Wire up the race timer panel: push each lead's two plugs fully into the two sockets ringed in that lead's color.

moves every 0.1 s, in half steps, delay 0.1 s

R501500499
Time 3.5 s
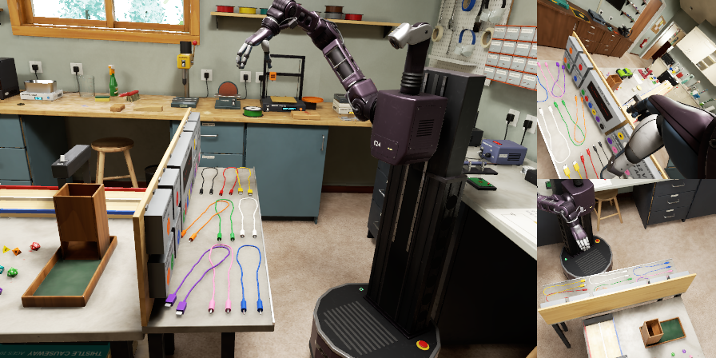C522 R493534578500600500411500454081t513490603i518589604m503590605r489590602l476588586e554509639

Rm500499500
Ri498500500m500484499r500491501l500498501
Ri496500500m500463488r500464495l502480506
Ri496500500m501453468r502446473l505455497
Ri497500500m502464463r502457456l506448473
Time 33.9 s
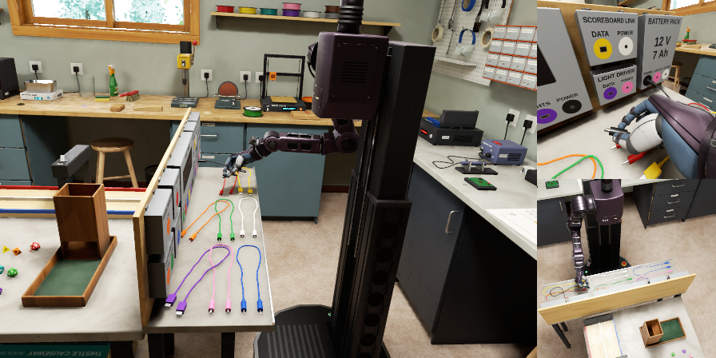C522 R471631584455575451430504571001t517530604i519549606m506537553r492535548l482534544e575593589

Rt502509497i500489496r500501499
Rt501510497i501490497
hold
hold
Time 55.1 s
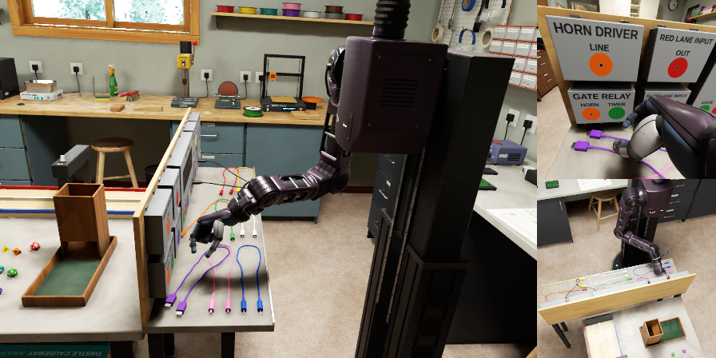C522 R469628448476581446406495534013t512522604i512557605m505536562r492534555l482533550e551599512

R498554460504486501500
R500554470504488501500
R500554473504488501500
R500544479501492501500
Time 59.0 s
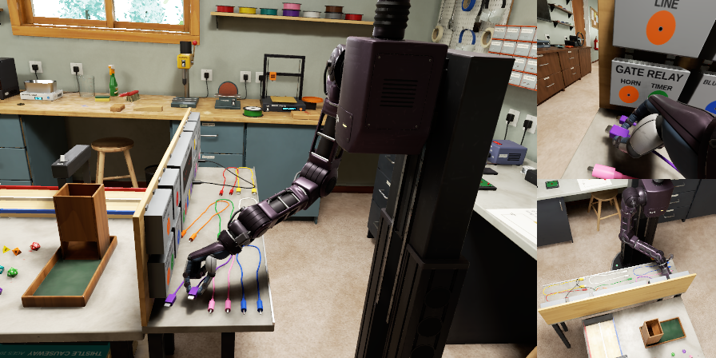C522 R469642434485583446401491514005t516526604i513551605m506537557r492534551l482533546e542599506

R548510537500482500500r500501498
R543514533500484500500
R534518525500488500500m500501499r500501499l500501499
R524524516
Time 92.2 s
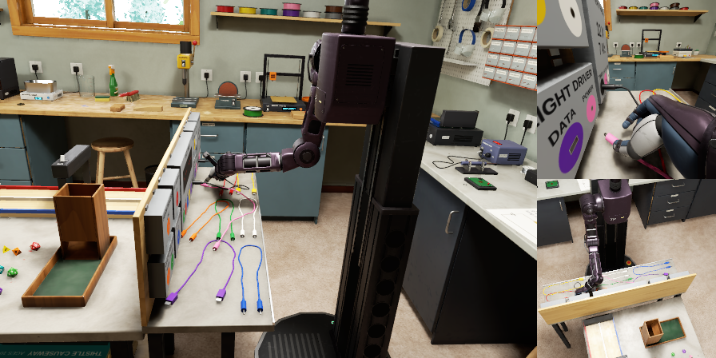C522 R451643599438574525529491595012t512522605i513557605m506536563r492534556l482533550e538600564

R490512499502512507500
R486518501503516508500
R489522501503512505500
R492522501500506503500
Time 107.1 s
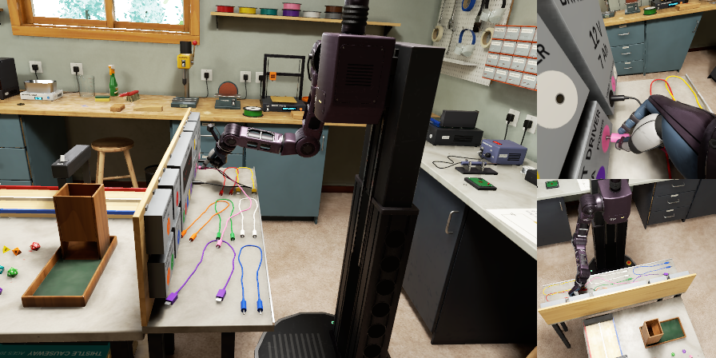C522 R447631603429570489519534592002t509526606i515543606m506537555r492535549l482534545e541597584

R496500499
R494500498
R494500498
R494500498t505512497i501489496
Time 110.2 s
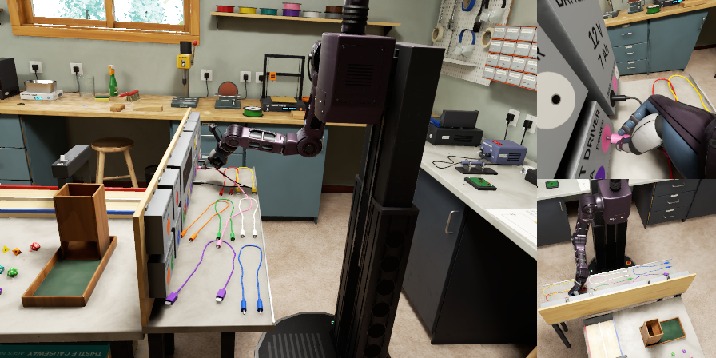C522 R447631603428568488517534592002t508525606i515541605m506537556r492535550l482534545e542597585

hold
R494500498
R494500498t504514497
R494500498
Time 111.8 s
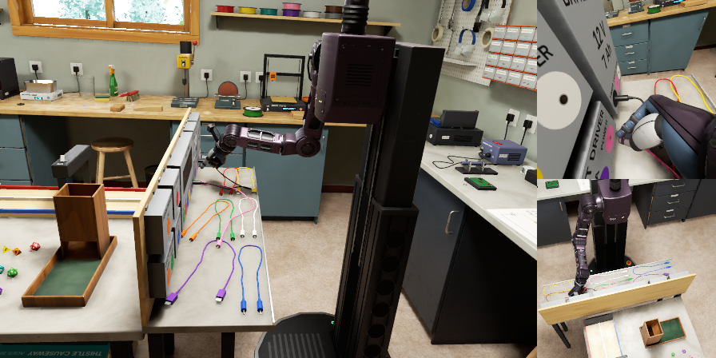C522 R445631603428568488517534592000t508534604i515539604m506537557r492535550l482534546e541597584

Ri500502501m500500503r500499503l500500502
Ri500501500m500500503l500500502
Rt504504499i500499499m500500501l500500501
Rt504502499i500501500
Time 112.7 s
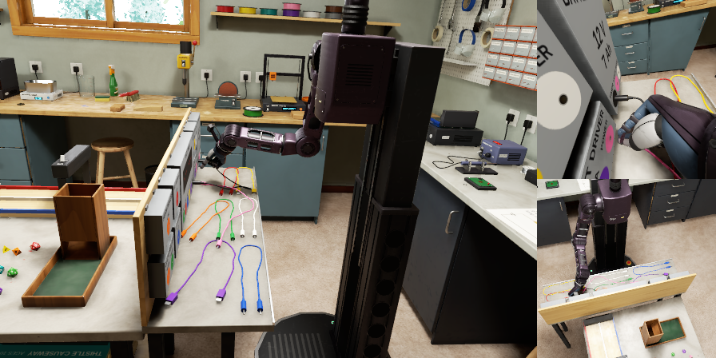C522 R445631603428568488517534592000t509534605i515541605m505537562r492534554l482533550e541597584

Rt503505498i500497499m500500498r500500499l500500499
R504498498i500498499
R517498499t503499500i500503501m500500499
R534496501501502499500t503491500i499512501m500500501r500500501l500500501e530500508
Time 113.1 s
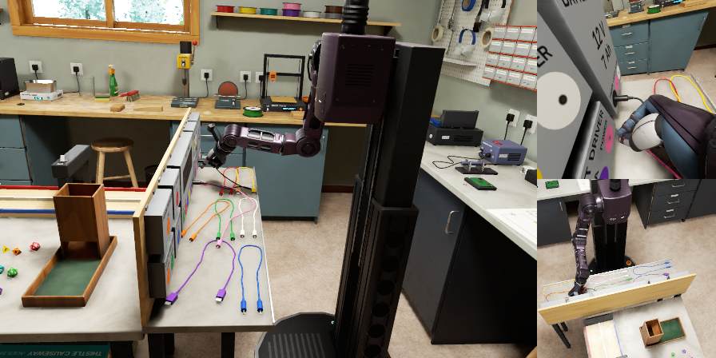C522 R446631603428568488517534592000t509535604i515541605m506537560r492534554l482533549e541597584

R555492501507504498500t503487501i499516501m500500502r500500502e549500506
R565490499515508495500i498512500e553504491
R560496492525512493500e541510459
R539504486531516493500t500498500e516514437
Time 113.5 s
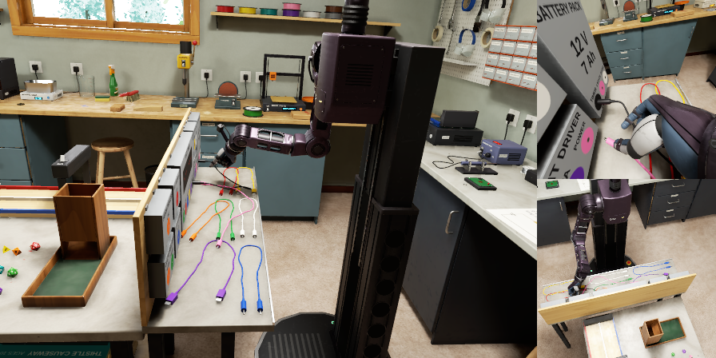C522 R457630604430571495521528594011t512523605i514556606m506537562r492534555l482533550e549597584

R506520481535520491500
R478536480535520491500
R459550483534518492500
R457552488528514493500
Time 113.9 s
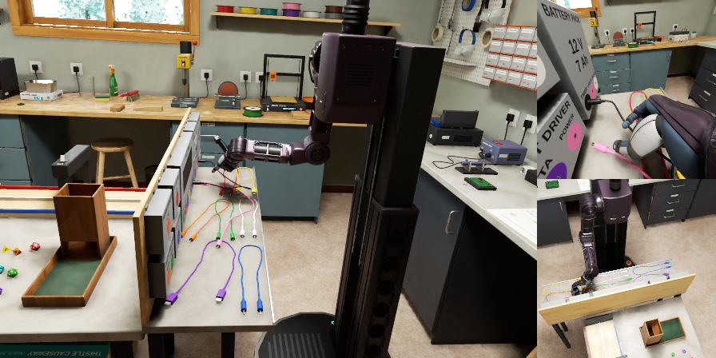C522 R458633602434573518533507594012t512522605i513557605m506537562r492534555l482533550e547600573

R467542495518510495500
R480528498511506497500
R493514499t500501500
R499506499i500499500
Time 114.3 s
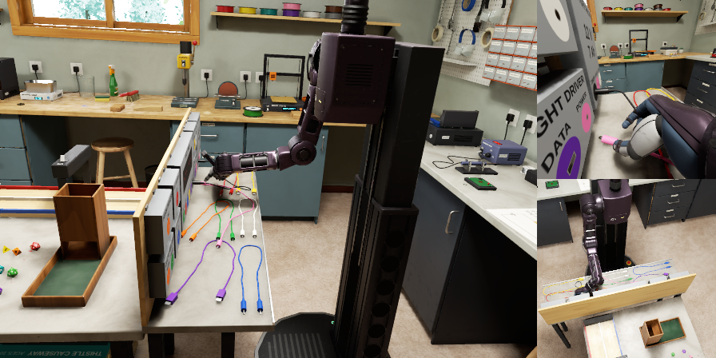C522 R451643601439572534540491591012t512522604i513557605m506537562r492534555l482533550e535599567

hold
hold
hold
R490504505
R484512509
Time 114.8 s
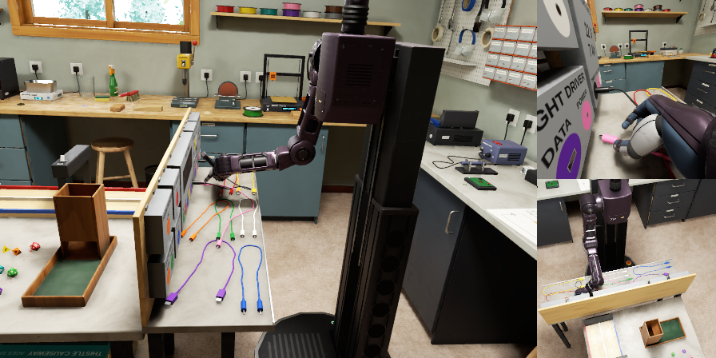C522 R451643601439572534540491591011t512523605i513556605m506537562r492534555l482533550e534599567

R479520511
R485526508500502500500
R489526503
R493522502
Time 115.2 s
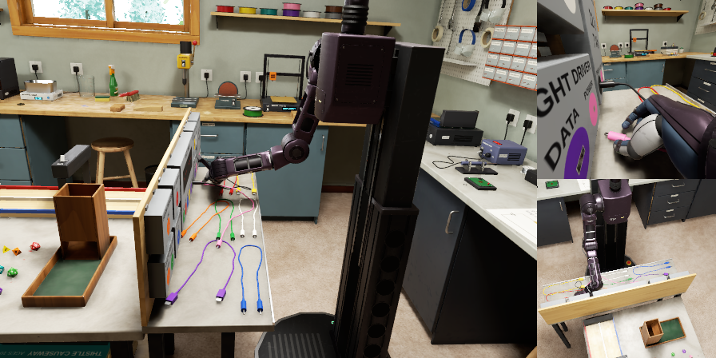C522 R448647604439572534541491591011t512523605i513556605m506537562r492534555l482533550e529598568

hold
R500508500
Rt497498500
hold
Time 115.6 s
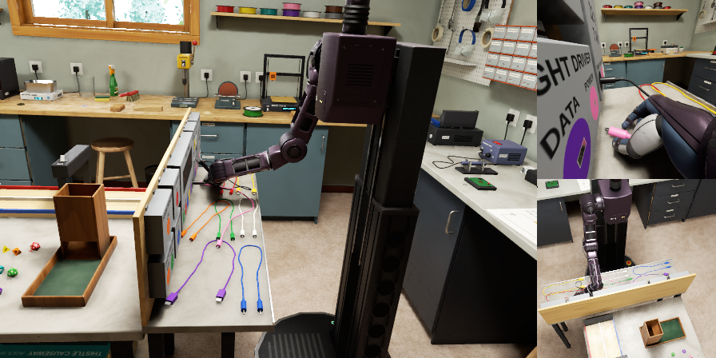C522 R447649604439571534541492591009t515524604i513556605m506537562r492534555l482533550e527597568

R500504500501500499500t496497501
Rt495497501
R500506500t496502501i500495500
R499512501t497504500
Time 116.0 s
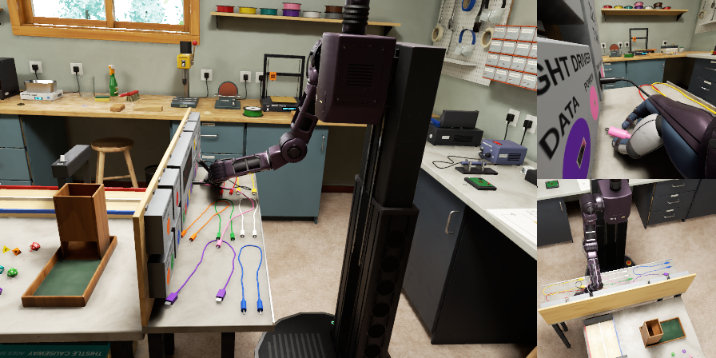C522 R447649604439571534541492591010t515524604i513556606m506537562r492534555l482533550e527597568

R497514503t497504500i500494500
Rt496504500i500494500
Rt496504500i501494500
R499514501t496503499i500496499
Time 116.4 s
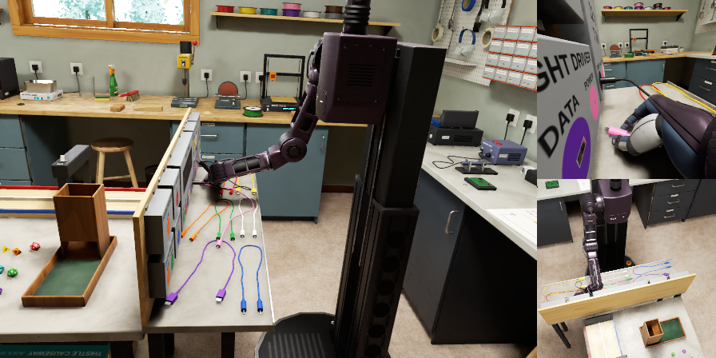C522 R447649604439571535541491591004t517527605i513550606m506537562r492534555l482533550e526597568

Rt497510497i502489496m500500499r500500499l501500499
Rt497516495i502484494m500500497r500500497l501500498
Rt498518494i503481493
Rm500500497l500500498
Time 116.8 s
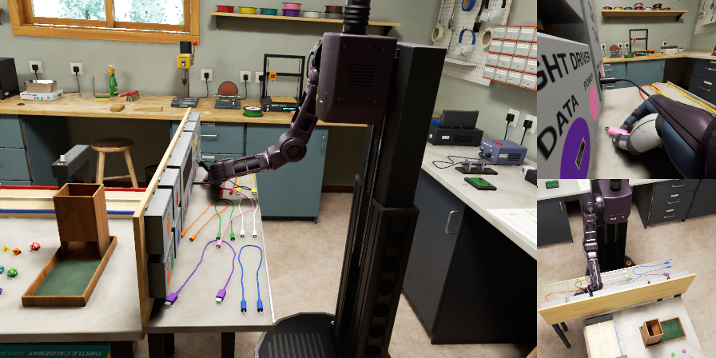C522 R447649604439571535541491591002t517529605i513549606m506537560r492534554l483533549e526597568

Rt498517494m500500497r500500498l500500498
Rr500500498
hold
Rm500500497r500500498l500500498
hold
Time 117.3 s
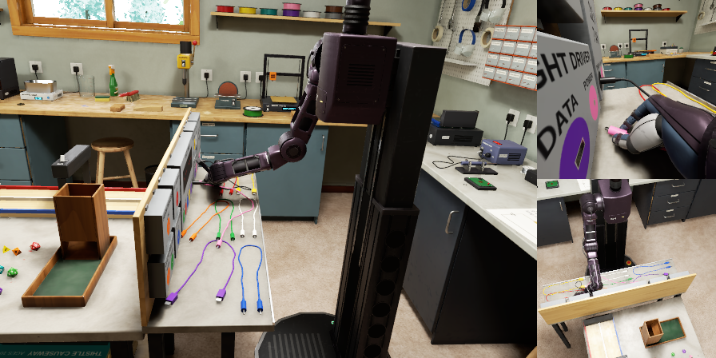C522 R447649604439571535541491591001t517529605i514548606m506537557r492533551l482533547e526597568

hold
Rm500501498r500501498l500501498
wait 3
Rr499501499l500501499
hold
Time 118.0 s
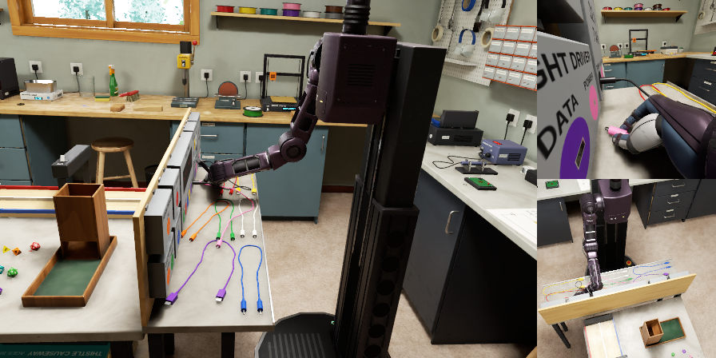C522 R447649604439571535541491591002t517529605i514548606m506538553r492535548l482535543e526597568

hold
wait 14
R503502497
R507488495
R520470496497498500500
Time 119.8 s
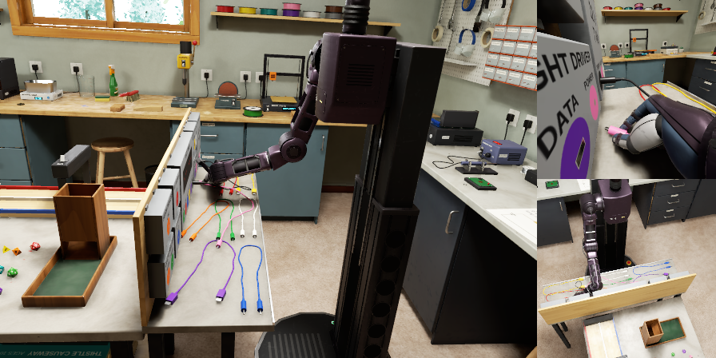C522 R447649604439571535541491591002t517529605i514549606m506538553r491535547l482535543e526597568

R535452496496494502500t498514495i502484494r500501499e562512515
R562444502490488502500t498513496i502486495e594514527
R578442508487482502500t499515495i503484494e616508538
R579446514483478504500t499516494i503482493e616498547
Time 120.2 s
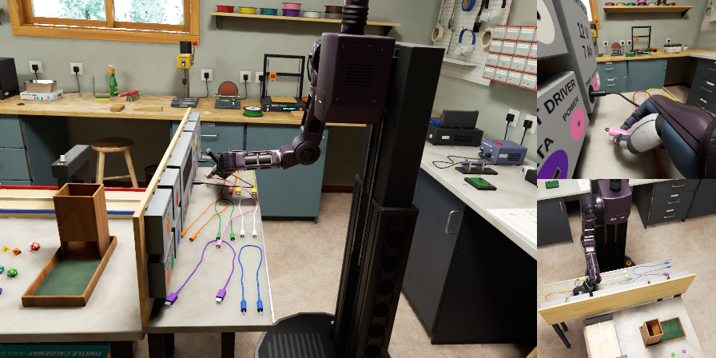C522 R456640604437573527536496593002t515529605i513549606m506538553r491536547l482535543e538599570

R563452510479474505500t499517494
R534466506476472506500t500517494
R509480502475470504500
R487490499475470504500t500515495i503484494
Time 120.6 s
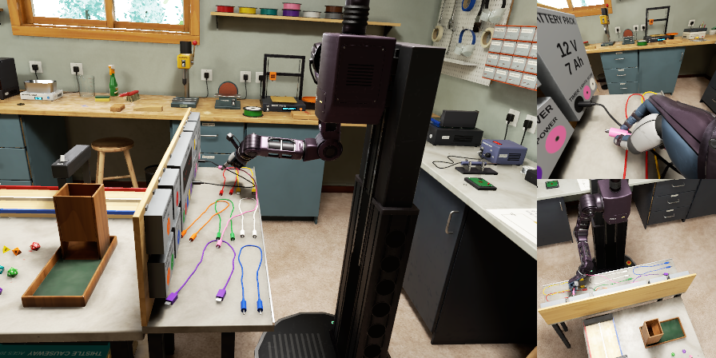C522 R466632605432573505519511598002t514529605i513549606m506538553r491536547l482535542e558598580

R476496497476470506500t499510497i502488496
R466500496476470506500t499509498i501490497r500500501l500500501
R460504497478470504500t500510497i502488496m500500501
R454504497482478503500t500513496i502487495e466482550
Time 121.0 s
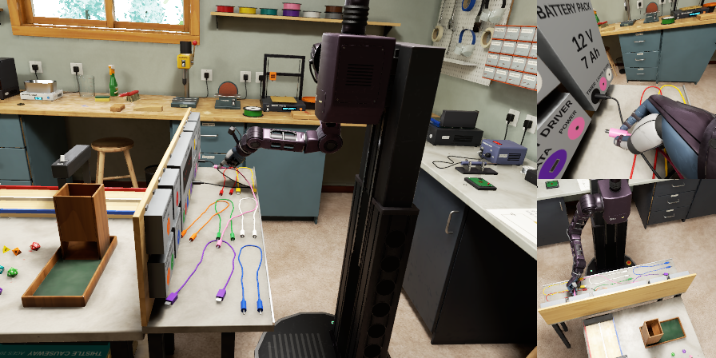C522 R461631604431569478497528596003t513528605i513549606m506538553r491536547l482535543e560594591

R452504497487486502500t501514495i503485495m500499500
R459504495t501516494i502484494m500500499
R470502495t501514495i502486495r500501499l500500499
R483500495t500509497i501490496
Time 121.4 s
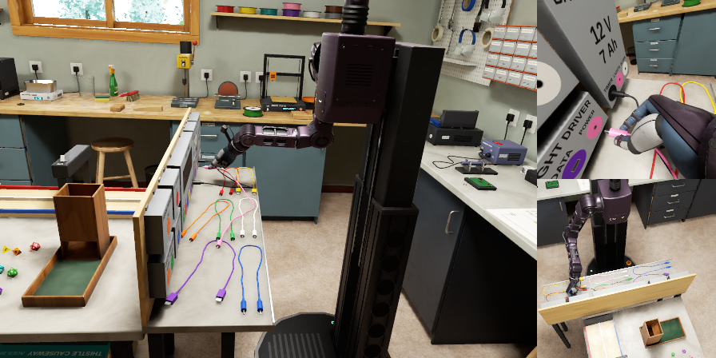C522 R453632604432566467489535593002t513528605i514549606m506538553r491536548l481535543e553592597

Ri502490497m500500501r500500501l501500500
R499500499
Rl501499501
hold
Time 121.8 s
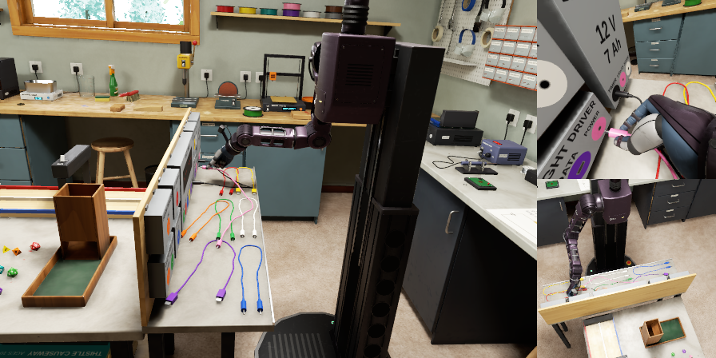C522 R451632603432566467489535593003t513528605i514549606m506538554r492536548l482535543e551592597

hold
R500498497501502496500
R497498497501504490500
R491498495502510483500
R488498495503514479500
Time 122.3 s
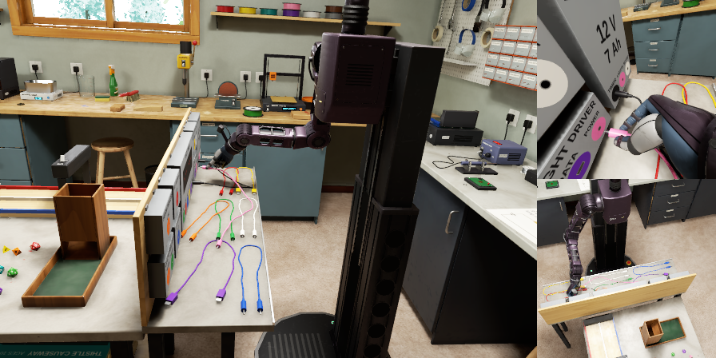C522 R451632603434568468491535593003t513528605i514549606m506538554r492536548l482534544e550593596

R488498495502512480500
R493496496502508486500
hold
R500500500500502497500
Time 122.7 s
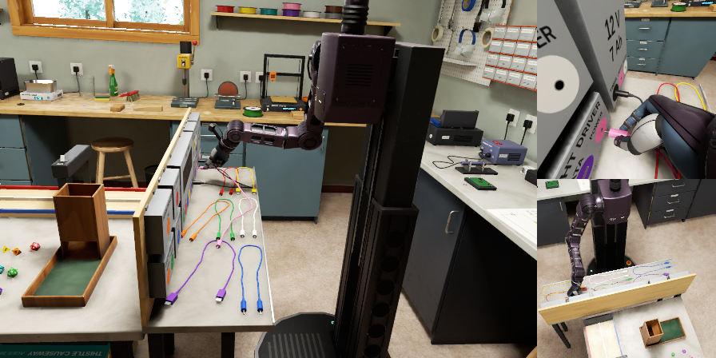C522 R449632603441576474503534594003t513528605i514549606m506538554r492536548l482534544e542593594

hold
hold
R500498497t501510497m500499501l500500501
hold
hold
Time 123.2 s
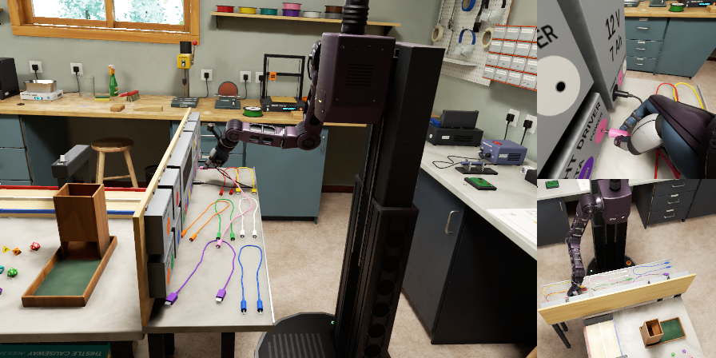C522 R449632603442577474504534594003t513528605i514549606m506538554r492536548l482534544e542593594

hold
R499500499
hold
R496500499
R494500498
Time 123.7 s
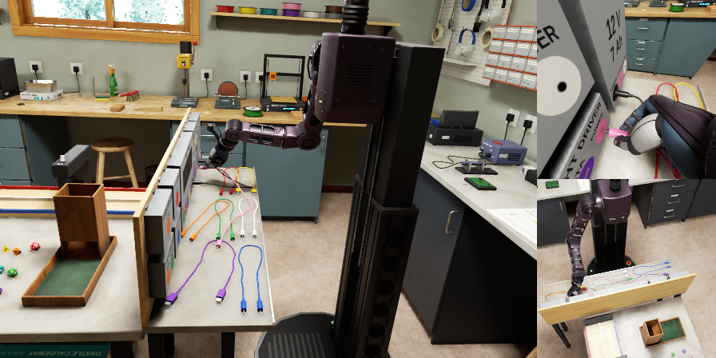C522 R448632603442577474504534594003t513528605i514549606m506537555r492536549l482534544e541593594

R493498496
R493498496
R494500498
R494500498
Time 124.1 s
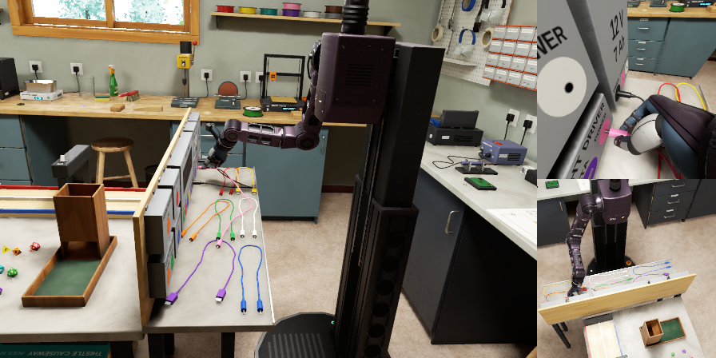C522 R447632603442577474504534594002t513528605i514549606m506537555r492536549l482534544e540593593

Rt502512497i501489496
Rt503513496i502487495m500501499r500500499l500501499
Rt503515496i502486495
Rt504516495i503485494
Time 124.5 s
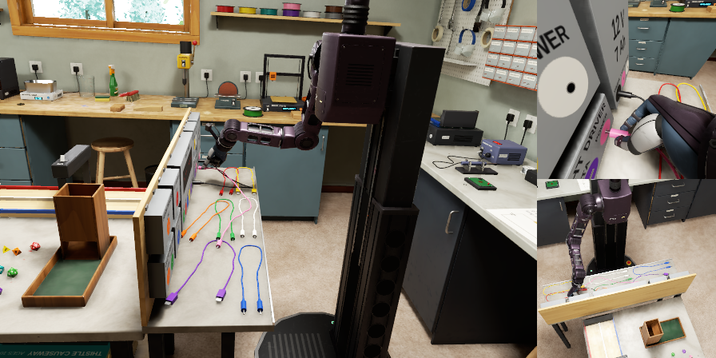C522 R447632603442577474504534594002t513528605i513549606m506537554r492536549l482534544e540593593

Rt504517494i503483493m500500499r500500499l500500499
Rt504518494i503482493
hold
R496500499501502499500
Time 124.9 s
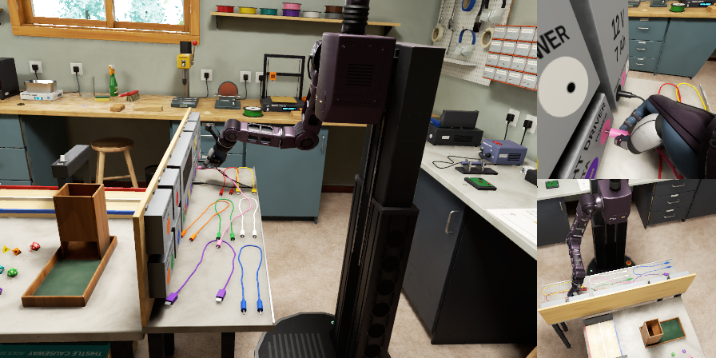C522 R447632603442577474504534594002t513529605i514549606m506538553r492536547l481535543e540593593

R497498497501508496500
R497498497501510493500e484500497
hold
R494500500
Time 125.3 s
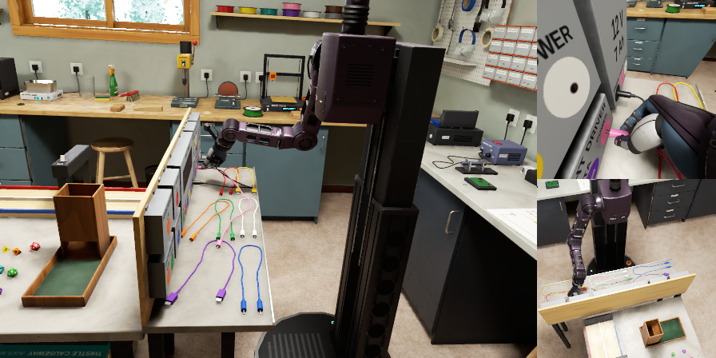C522 R447632602443579477508534594002t513529605i513549606m506538553r492536547l481535543e538594592

hold
R494500498
hold
hold
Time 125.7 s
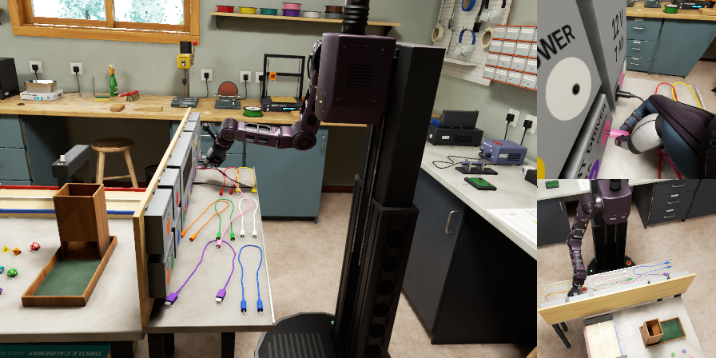C522 R447632603443579477509533594002t512529605i513549606m506538553r492536547l481535543e537593593

hold
R493498496500502500500t506521492i504479491
R490496496t506522491
R488498495
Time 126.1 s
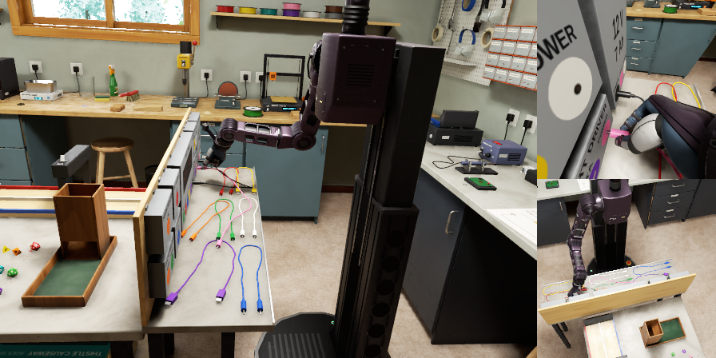C522 R446632602443579478510534594002t512529605i513549606m506538553r492536547l481535543e537594592

R487498497
Rt507521491
hold
hold
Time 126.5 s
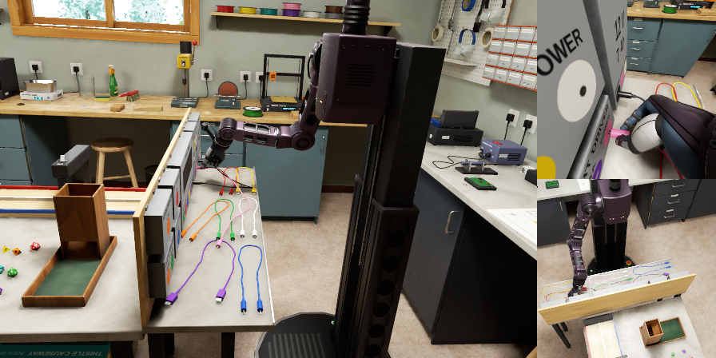C522 R446631602443579478511533594001t512530605i513549606m506538553r492536547l481535543e536594592

hold
hold
R487502497
R483502495
R481500494
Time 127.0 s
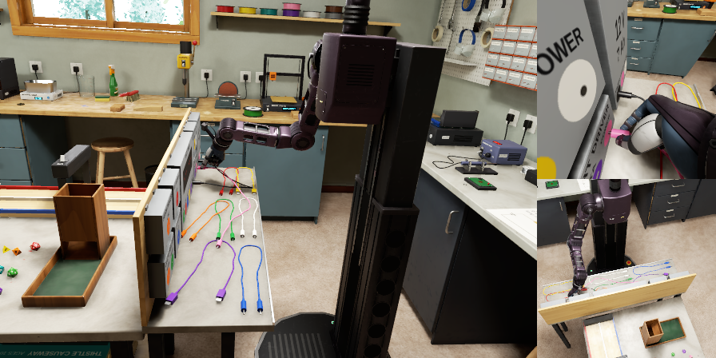C522 R446632602444580478511533594001t512530604i513549606m506538553r492536547l481535543e536593592

R481498494
R481498494t509519492
hold
hold
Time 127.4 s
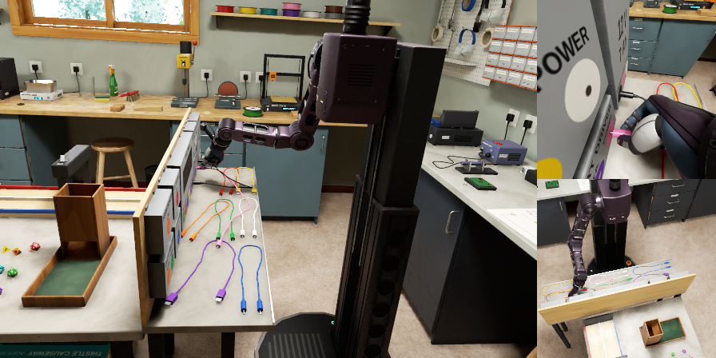C522 R445632602444580478511533594000t510531604i513550607m506538553r492536547l481535543e534593592

Rt511518493
R486500495
hold
hold
R490500496t506509497i502488496
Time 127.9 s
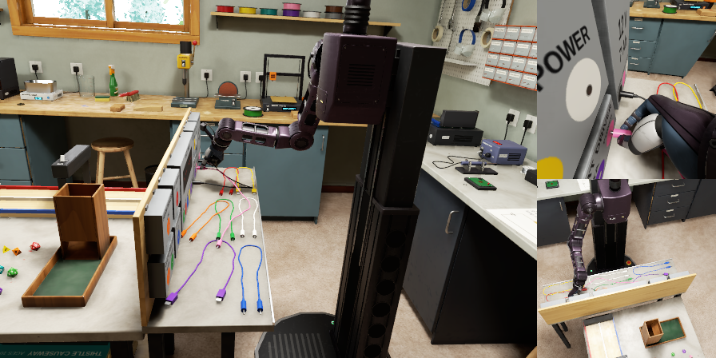C522 R445632602444580478511533594000t510531604i513550607m506538553r492536547l481535543e534593592

R493498496t500501500i500500501
R494498498t500498500i500502500
R499500499t500496500i500503499
Rt501491500i499508498m500500502r500500501l500500501
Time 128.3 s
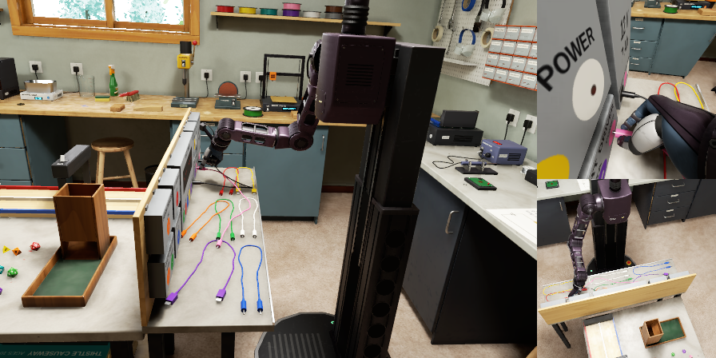C522 R444632602443579478510533594003t509530604i513552607m506538553r492536547l481535543e534594592

R506500500t503490500i500507496m500499504r500499504l501498502
R508500499500496503500t503495500i500504498m500499503r500499503l501498504
R511502499500490503500i500499500m500499505r500499505l500499503
R518504500499482504500t501501501m499500505r500500503l500500502
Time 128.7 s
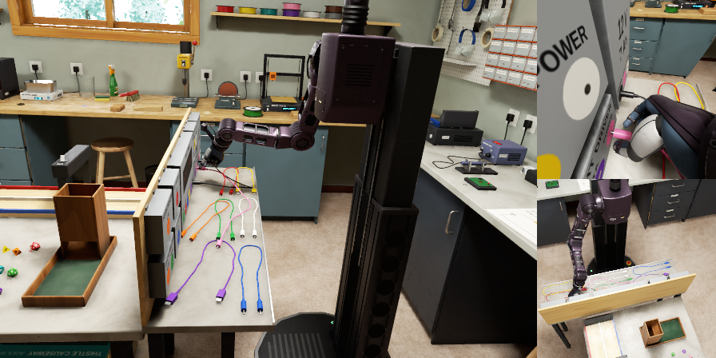C522 R445632602443579477508534594014t512522604i513558604m506537556r492535550l482533546e536594592

R524506503499478507500m499500505r500500503l500501503
R523504501499480507500m500500502
R517504502499484504500i500499500m500500502r500500502l500500501
Rl500500501
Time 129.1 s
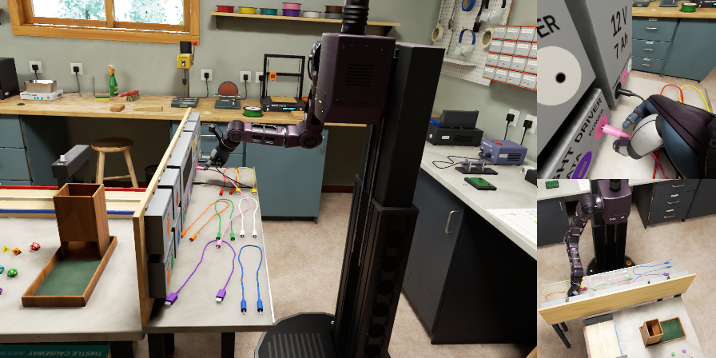C522 R449633602443576469495534594012t513522605i512557605m505536561r492535554l482534549e543593596

Rr500499501
hold
hold
R501500499t500506500i500495500l501499501
hold
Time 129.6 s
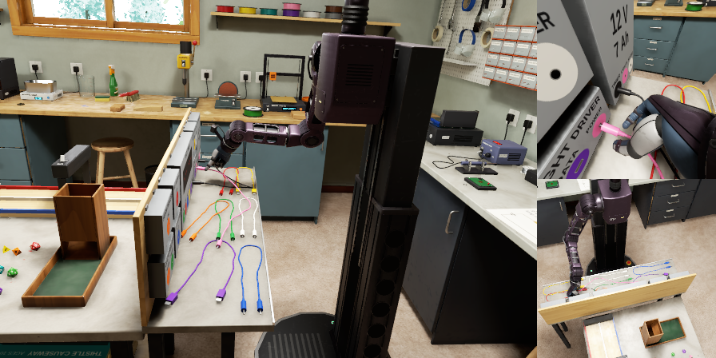C522 R450633603444576467492535593012t513522605i513557605m505536562r492534555l482534549e545592598

R501502499t500506500i501494500
Rt500506500i501494500
Rt500506500i501494500
Rt500506500i500494500
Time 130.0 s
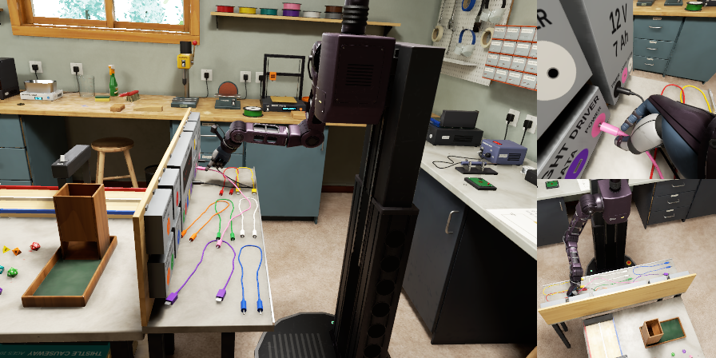C522 R450634603444576467492535593002t513529605i513550606m505536563r492534555l482533550e545592598

Rt500502500i500495500
Rt501507497i501493497m500500499l500500499
Rt501512495i502488495m500500497r500500498l500500498
Rt502521492i503481492
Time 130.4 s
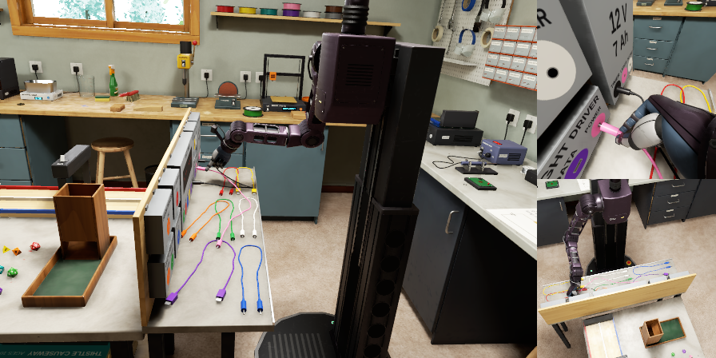C522 R450634603444576467492535593000t512531605i513547606m505536562r492534555l482533550e545592598

R499496499t502520493i503482493m500500497r500500497l501500498
R497494497m500500497l501500498
R493492496r500500498
R491492495501500501500i501481492m500500497r500500498l500500498
